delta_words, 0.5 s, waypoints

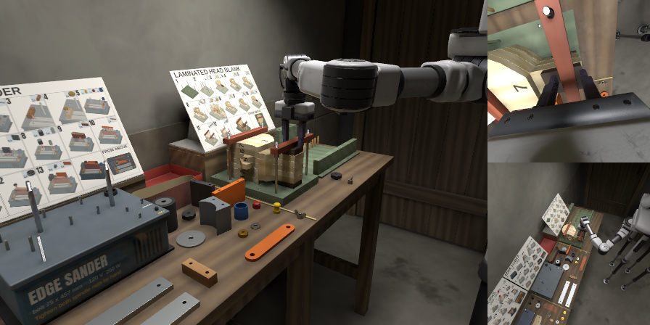R 146 280 985, 0 100 0, 77 0 -63, 42. Base. Camera 1248, -1 33 94, 100 2 0

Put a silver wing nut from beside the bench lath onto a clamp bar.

R left 1 up 33 near 74 cw 2 open 6 B500500500
